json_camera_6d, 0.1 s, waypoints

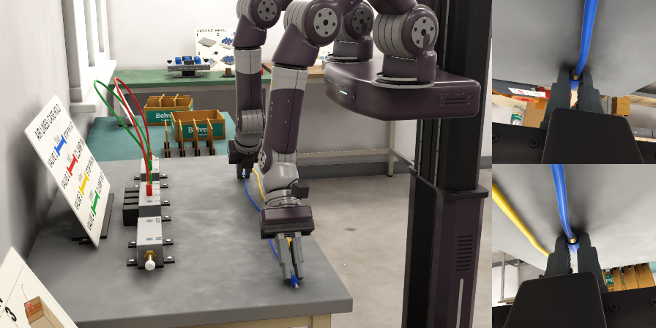R -8 24 1763, -8 60 79, -99 4 -14, 13. L 86 200 1151, 11 93 -34, 99 -6 14, 12. Base. Camera 532, -1 -96 -28
{"right": {"position": [-0.008, 0.024, 1.763], "rotation": [0.117, 0.796, -0.594, -0.990, 0.044, -0.136], "gripper": 0.013}, "left": {"position": [0.086, 0.200, 1.151], "rotation": [-0.107, 0.354, 0.929, 0.988, -0.064, 0.138], "gripper": 0.012}, "base": [0.000, 0.000, 0.000]}

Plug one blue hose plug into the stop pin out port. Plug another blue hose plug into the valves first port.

{"right": {"position": [-0.011, 0.003, 1.754], "rotation": [0.124, 0.793, -0.596, -0.988, 0.044, -0.147], "gripper": 0.000}, "left": {"position": [0.082, 0.180, 1.147], "rotation": [-0.121, 0.355, 0.927, 0.987, -0.057, 0.151], "gripper": 0.000}, "base": [0.001, 0.000, 0.001]}
